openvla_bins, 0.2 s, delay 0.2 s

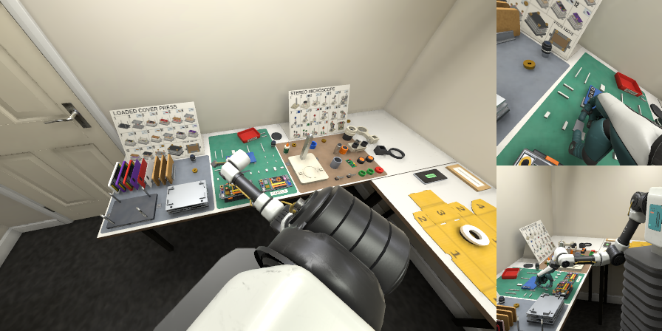R -97 46 882, -11 71 69, -24 -70 68, 9, tips 18 29 106, 18 62 108, 7 44 67, -10 42 60, -22 41 55. Base. Head -47 49. Camera 1504, 1 -65 -76

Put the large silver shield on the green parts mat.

127 131 131 128 128 128 19 128 128 128 128 128 128 128 128 128 128 128 128 128 128 128 128 128 128 128 128
